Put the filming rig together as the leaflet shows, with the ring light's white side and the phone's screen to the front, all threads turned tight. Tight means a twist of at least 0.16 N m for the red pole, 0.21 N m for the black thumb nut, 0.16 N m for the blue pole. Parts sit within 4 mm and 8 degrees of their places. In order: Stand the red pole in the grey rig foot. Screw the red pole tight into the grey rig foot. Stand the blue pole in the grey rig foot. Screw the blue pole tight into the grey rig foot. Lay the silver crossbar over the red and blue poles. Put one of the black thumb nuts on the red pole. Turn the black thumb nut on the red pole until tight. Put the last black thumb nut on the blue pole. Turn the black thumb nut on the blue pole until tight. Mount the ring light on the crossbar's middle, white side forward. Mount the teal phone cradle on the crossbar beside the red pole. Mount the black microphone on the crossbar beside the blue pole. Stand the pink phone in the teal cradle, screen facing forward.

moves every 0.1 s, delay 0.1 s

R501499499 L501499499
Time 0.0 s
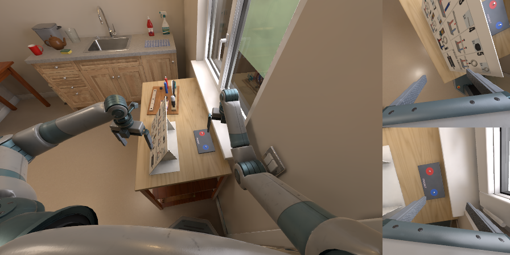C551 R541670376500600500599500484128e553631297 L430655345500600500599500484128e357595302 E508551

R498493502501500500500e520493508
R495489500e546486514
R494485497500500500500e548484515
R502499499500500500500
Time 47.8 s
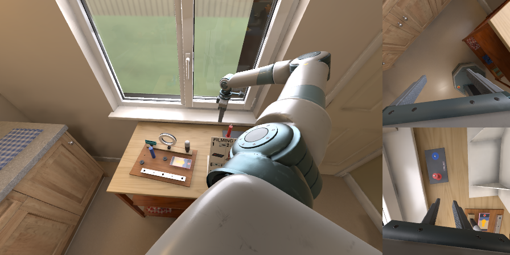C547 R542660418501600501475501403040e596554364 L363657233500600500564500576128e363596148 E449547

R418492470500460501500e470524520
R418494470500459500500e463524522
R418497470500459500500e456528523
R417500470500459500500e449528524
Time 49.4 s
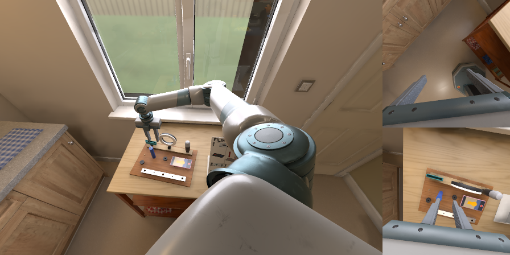C547 R437673384500600500600500497040e521587380 L364657233500600500565500576128e364596148 E449547

R487519494
R497510498
hold
hold
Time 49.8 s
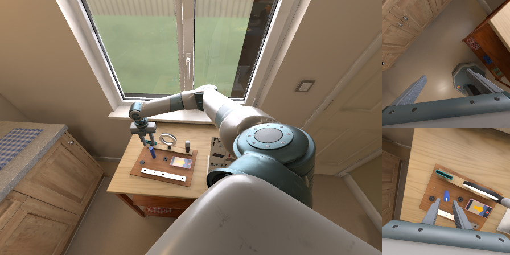C547 R433678382500600500600500504040e516589379 L364657233500600500565500576128e364596148 E449547

hold
hold
hold
hold
R502499500
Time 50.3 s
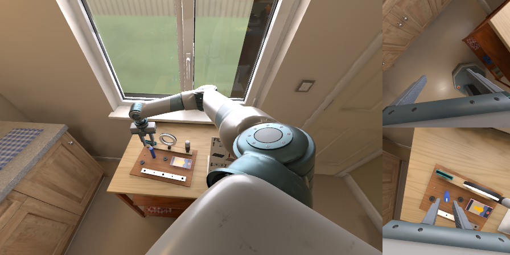C547 R433678382500600500600500504040e517590379 L364657233500600500565500576128e364596148 E449547

R502500500
R502500500
hold
hold
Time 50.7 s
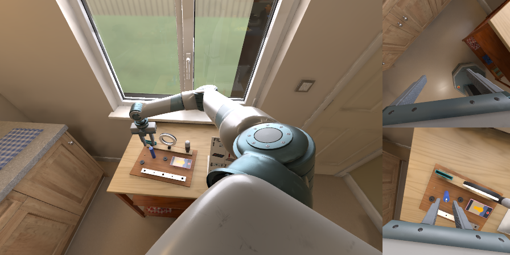C547 R434678383500600500600500504040e517590379 L364657233500600500565500576128e364596148 E449547

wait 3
R501511500
R501524500
R501540499
R501549499
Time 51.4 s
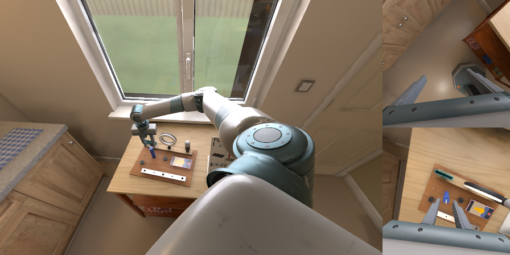C547 R433685383500600500600500504040e515593377 L364657233500600500565500576128e364596148 E449547

R501552499500500500500
R501548499500500500500e485521487
R501534500e488515490
R501519499
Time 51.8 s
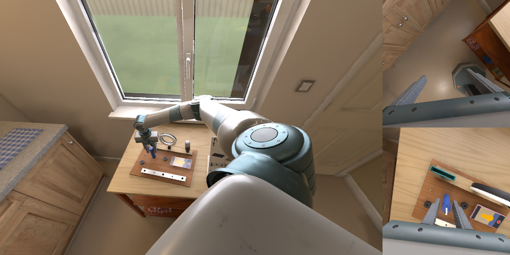C547 R434701382500600500600500504040e512600373 L364657233500600500565500576128e364596148 E449547

R501507500
hold
hold
hold
R501499500500500500460
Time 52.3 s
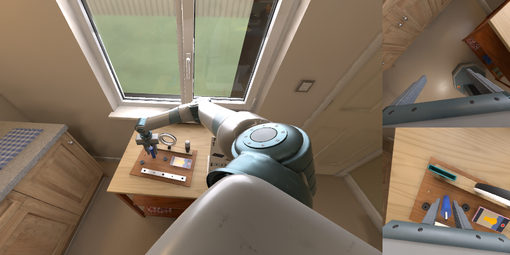C547 R434703383500600500600500504040e511601373 L364657233500600500565500576128e364596148 E449547

hold
hold
hold
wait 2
R501486499
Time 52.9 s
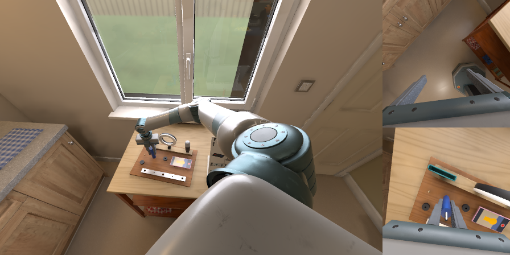C547 R434703383500600500600500504024e511601373 L364657233500600500565500576128e364596148 E449547

R501473499
R502453500500499500500
R505441500
R510433501500497500500e516467517
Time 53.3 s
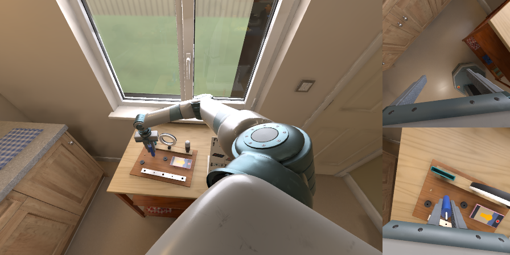C547 R434691383500600500600500504024e515596376 L364657233500600500565500576128e364596148 E449547

R515431502499494500500e520465517
R524434503499490500500e527466516
R533439504499487499500e534468514
R545447506500483499500e543470512
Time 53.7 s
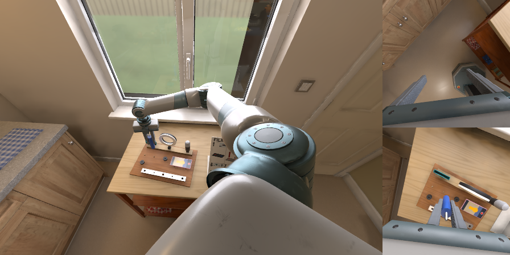C547 R440670383500600500599500513024e524585381 L364657233500600500564500576128e364596148 E449547

R553455508500479499500e550469510
R562467510500476499500
R566477510499474500500
R569488511499473500500
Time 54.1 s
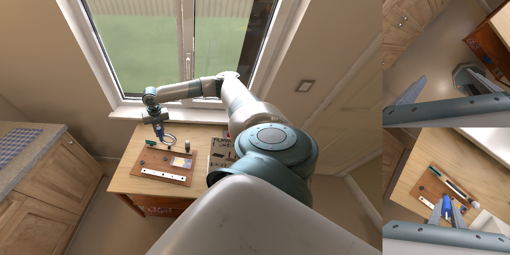C547 R458657386500600500593500538024e543575383 L364657233500600500565500576128e364596148 E449547

R570495511499472500500
R571501511500472499500
R571505511500472499500
R570506511500472499500
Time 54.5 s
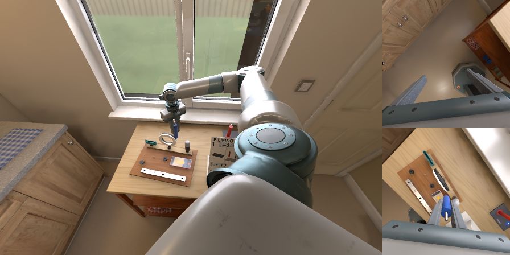C547 R481657390500600500576500565024e564569379 L363657233500600500564500576128e363596148 E449547

R569507512500472500500
R569507513500472500500
R569507514500472500500
R569506515500472499500
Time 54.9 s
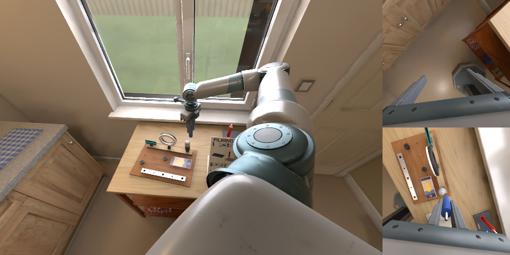C547 R504659394500600500552501586024e581563373 L363657233500600500564500576128e363596148 E449547

R569506517501472499500
R569506517501472499500
R568507518500472500500
R568506519500472500500
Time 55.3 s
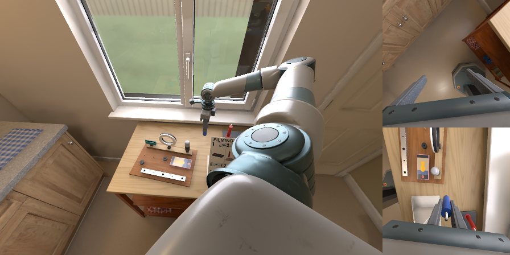C547 R526662399500600500522500598024e594556365 L363657233500600500564500576128e363596148 E449547

R568507520500472500500
R568506521501472500500
R567506521501471500500
R567506522501471500500e516491487
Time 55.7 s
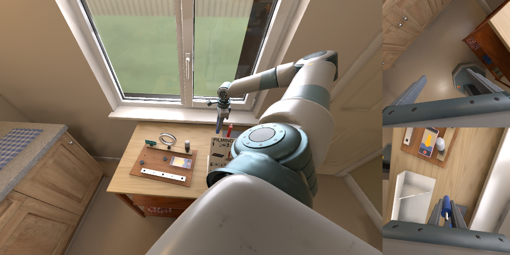C547 R548665406500600500490500600024e602550359 L363657233500600500564500576128e363596148 E449547

R566506523501471499500
R566506524501472499500
R566506524501472499500
R566507523500472500500
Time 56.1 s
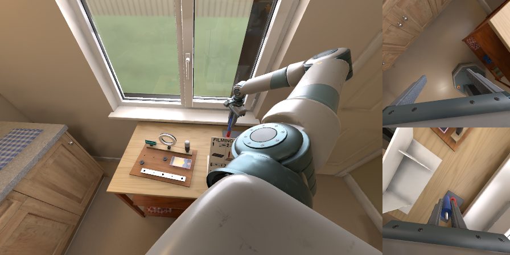C547 R570667413500600500459500591024e605548355 L363657233500600500564500576128e363596148 E449547

R565508523500472500500
R564513523501472500500
R560521522501474499500
R551535518501477499500
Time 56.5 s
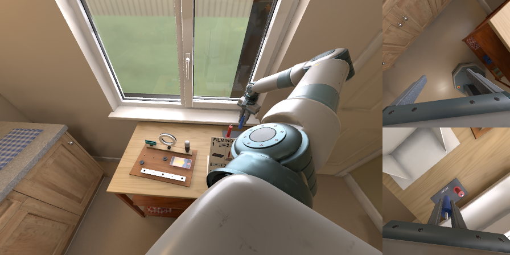C547 R591672421500600500433500575024e604550357 L363657233500600500565500576128e363596148 E449547

R541546514501482499500
R527552509501488499500
R516549505501493499500
R507535502
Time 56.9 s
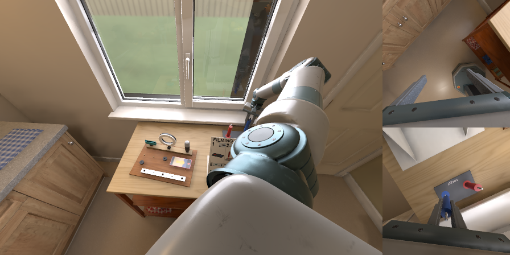C547 R602688424500600500422500563024e595561364 L363657233500600500564500576128e363596148 E449547

R503520499
hold
R500501498
hold
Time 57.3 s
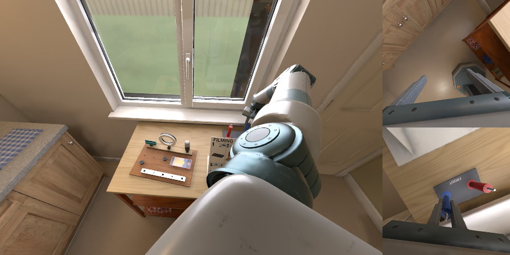C547 R603693425500600500421500562024e592565366 L363657233500600500565500576128e363596148 E449547

hold
hold
hold
hold
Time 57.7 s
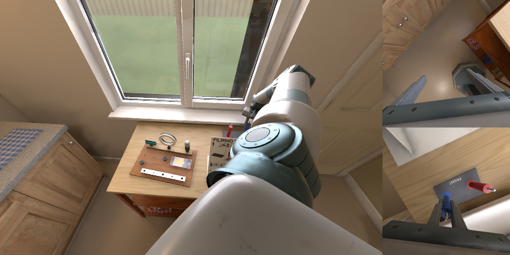C547 R603693425500600500421500562024e592565366 L363657233500600500564500576128e363596148 E449547

R499497498
hold
hold
hold
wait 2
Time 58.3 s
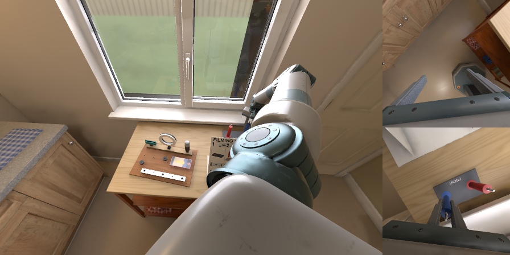C547 R603693425500600500421500562024e592565366 L363657233500600500564500576128e363596148 E449547

hold
R500502498500491501500
R500506498500483501500
R500510498500476500500
R500511499500475500500
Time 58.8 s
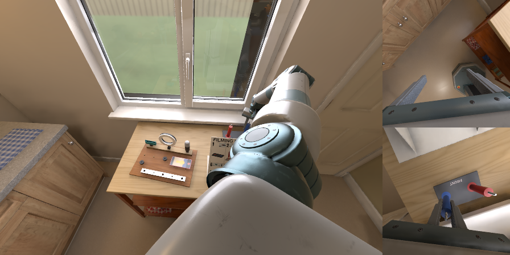C547 R603695424500600500413500550024e591566366 L363657233500600500565500576128e363596148 E449547

R500511499500482500500
R500511499500490500500
R500511499
R500511499501503500500
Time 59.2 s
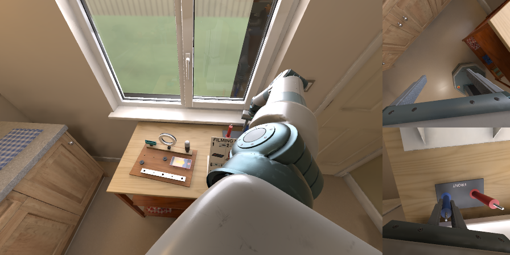C547 R603699425500600500406500535024e589570367 L363657233500600500565500576128e363596148 E449547

R500509498500523500500
R500505498500546500500
R499501498500564501500
R500500499500572500500
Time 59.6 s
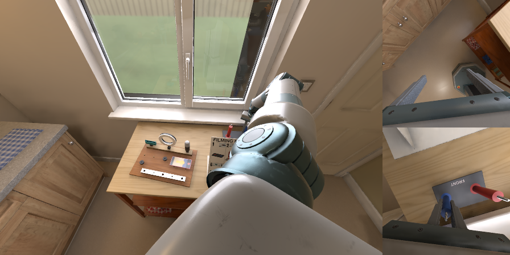C547 R603702425500600500427500568024e587573367 L363657233500600500565500576128e363596148 E449547

R500500499500575500500
R500500499500575500500
R500500499500575500500
R500500499500575500500
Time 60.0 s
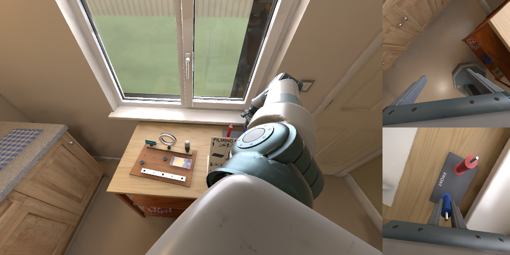C547 R603702425500600500503500600024e587573368 L363657233500600500564500576128e363596148 E449547

R500500499500575500500e495501503
R500500499500575500500
R500500498500576500500
R500500498500577500500e494499504
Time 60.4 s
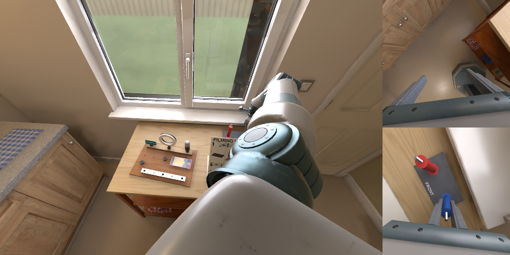C547 R603702425500600500577500564024e586573368 L363657233500600500565500576128e363596149 E449547

R500500498500578500500
R500500498500579500500
R500500498500579500500
R500500498500579500500
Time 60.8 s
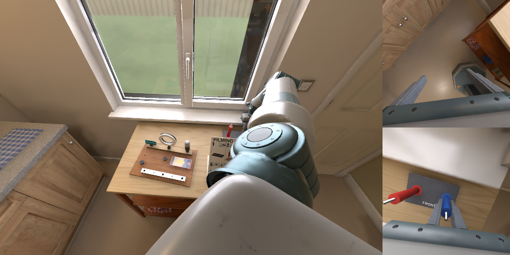C547 R603701425500600500598500481024e585572369 L363656233500600500565500576128e363596148 E449547

R500500498500576500500
R500500498500573500500
R500500498500569500500
R500500498500567500500
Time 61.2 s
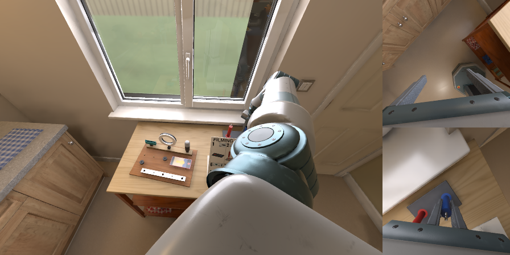C547 R603701425500600500551500414024e584572370 L363656233500600500565500576128e363596148 E449547

R500500498500566500500
R500500498500566500500
R500500498500566500500
R500500498500565500500
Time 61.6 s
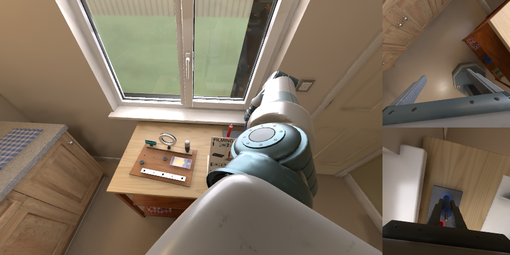C547 R603701425500600500479500402024e584572370 L363656233500600500564500576128e363596148 E449547

R500500498500565500500
R500500498500566500500
R499500498500569500500
R499500498500570500500
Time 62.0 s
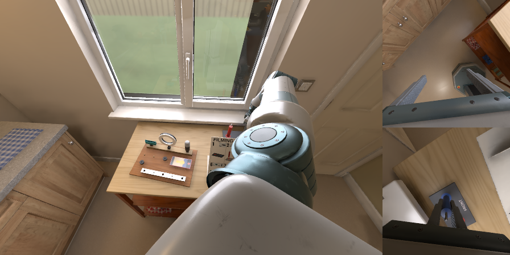C547 R603701425500600500418500442024e583572370 L363656233500600500564500576128e363596148 E449547

R500500498500554500500
R500500498500532500500
hold
hold
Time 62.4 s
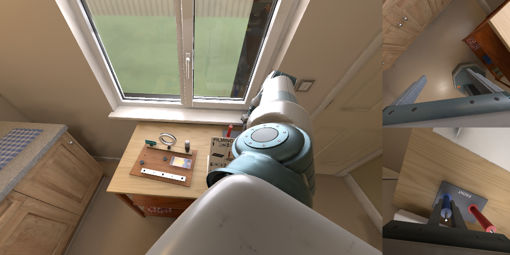C547 R603702425500600500401500486024e583571371 L363656233500600500565500576128e363596148 E449547

hold
hold
R500500498500499500510
R500500498500495500509
R500500498500477500500e506505497
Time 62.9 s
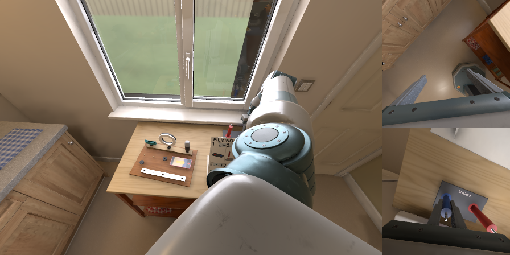C547 R603702425500600500401500487033e583572371 L363656233500600500565500576128e363596148 E449547

R500499499500456500500
R501498499500439500500
R500498499500431500500
R500498499500428500500
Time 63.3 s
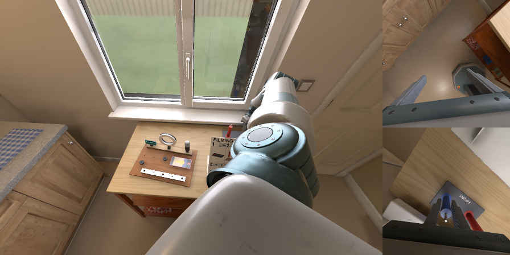C547 R603702424500600500418500442033e585573369 L363657233500600500565500576128e363596148 E449547

R500498499500426500500
R500498499500426500500
R501498499500426500500
R500499498500426500500
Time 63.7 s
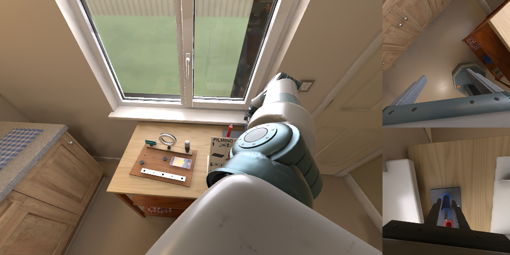C547 R603702425500600500488500401033e587573368 L363657233500600500564500576128e363596148 E449547

R500499498500426500500e500501500
R500499498500425500500
R500498499500426500500
R500498499500425500500
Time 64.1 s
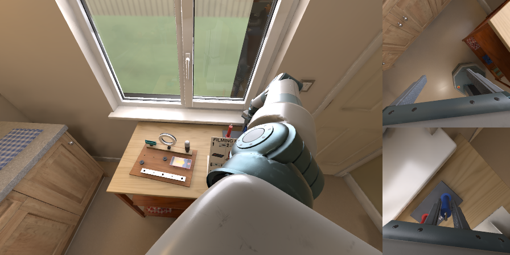C547 R603702425501600500566500425033e587573367 L363657233500600500565500576128e363596148 E449547

R500499499500426500500
R500499499500426500500
R500499499500426500500
R500498499500426500500
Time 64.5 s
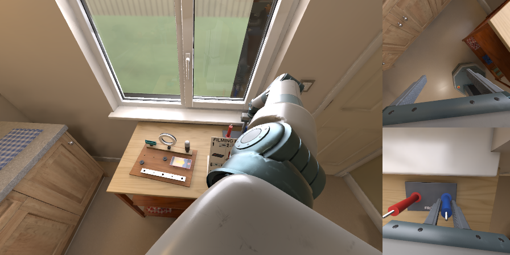C547 R603702425500600500600500500033e588574366 L363657233500600500564500576128e363596148 E449547

R500498499500425500500e500502500
R500498499500425500500
R500499499500425500500
R500499499500426500500
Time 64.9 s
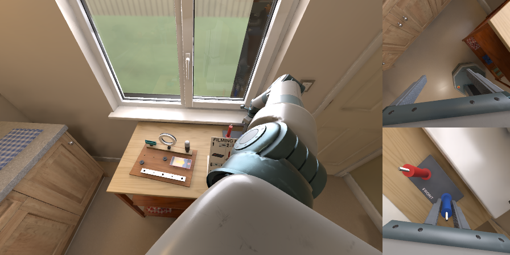C547 R603702425500600500566500575033e589574366 L363657233500600500565500576128e363596148 E449547

R501499498500427500500
R500499499500444500500
R500499498500467500468
R500499499501505500500
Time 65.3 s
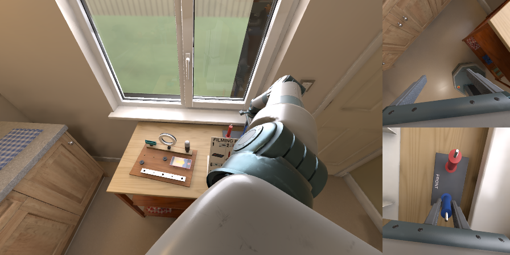C547 R603702425500600500497500600033e589575365 L363657233500600500565500576128e363596148 E449547

R500499499501538500500e497498502
R500499499501561500500
R500499499500571500500
R500499499500574500500
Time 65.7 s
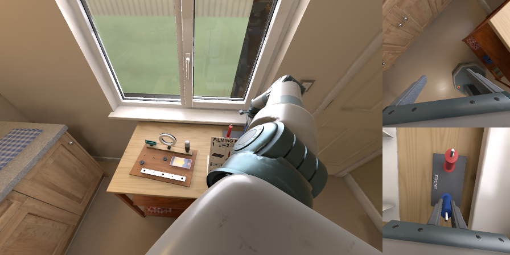C547 R603702425500600500535500594024e589574366 L363657233500600500565500576128e363596148 E449547

R500499498500575500500
R500499498500575500500
R500499498500575500500e495498503
R500499498500575500500
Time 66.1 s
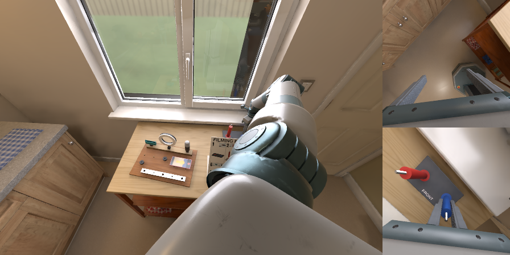C547 R603702425500600500593500536024e588574366 L363657233500600500564500576128e363596148 E449547

R500499498500575500500
R500499498500574500500
R500499498500574500500
R500499498500574500500
